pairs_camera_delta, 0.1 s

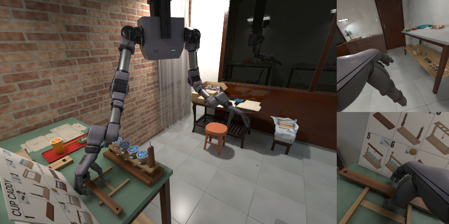R -316 314 649, 33 93 17, -60 34 -72, 59, tips 15 9 125, 24 82 125, 5 84 126, -11 40 66, -27 38 59. L 456 88 1011, -2 100 -10, -83 4 55, 96, tips 15 12 123, 26 -105 124, 5 -106 125, -16 -106 122, -40 -102 103. Base. Camera 1380, -3 -91 -40

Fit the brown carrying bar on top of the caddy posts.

R: position x=+0 y=+10 z=+4 rotation rx=+0.0 ry=+0.0 rz=+0.1 grip=-18 thumb thumb_x=+0 thumb_y=+10 thumb_z=+0 index index_x=-1 index_y=-10 index_z=+0 middle middle_x=+0 middle_y=-11 middle_z=+0 ring ring_x=+0 ring_y=+0 ring_z=+0 little little_x=+0 little_y=+0 little_z=+0 | L: position x=+0 y=+0 z=+0 | base forward=+0 left=+0 turn_left=+0.0
